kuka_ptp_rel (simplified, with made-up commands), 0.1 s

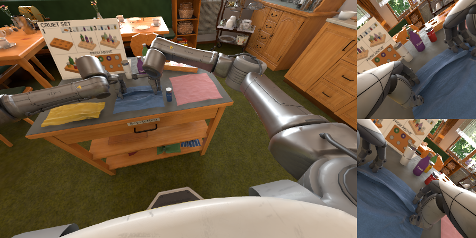R joints 78 30 -62 82 -132 79 -118, 696 30 820, 1 0 -100, 100 8 1, 20, tips 15 30 134, 25 76 135, 7 57 136, -11 52 131. L joints 65 60 -68 114 47 -70 70, 688 208 820, 0 0 -100, -100 6 0, 36, tips 15 -30 135, 25 -80 135, 6 -85 135, -11 -52 132. Torso joints 562. Base. Camera 128 -11 1254, 61 -10 -79, -17 -99 0

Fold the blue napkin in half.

R: GRIP(0.0)
R: SET_thumb({thumb_x 1.6, thumb_y 11.6, thumb_z -4.1})
R: SET_index({index_x -0.5, index_y -6.6, index_z -2.0})
R: SET_middle({middle_x -0.4, middle_y -3.2, middle_z -2.4})
L: GRIP(20.3)
L: SET_thumb({thumb_x 1.1, thumb_y -1.8, thumb_z 0.3})
